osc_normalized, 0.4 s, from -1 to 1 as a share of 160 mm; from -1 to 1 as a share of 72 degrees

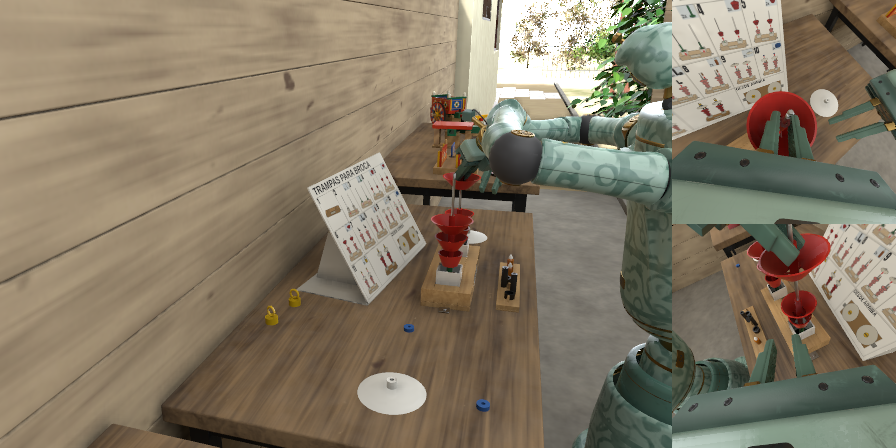R 475 -185 949, 21 78 -59, 96 -26 -1, 23. L 537 -90 1004, 49 -48 -73, -71 -71 -1, 13. Base. Camera 411 1286 1344, 30 -90 -33, -95 -31 -2

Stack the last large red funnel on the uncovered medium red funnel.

[0.000, 0.000, 0.000, 0.000, 0.000, 0.000, 0.59, 0.002, 0.002, -0.253, 0.000, 0.000, 0.000, 0.82, 0.000, 0.000, 0.000]
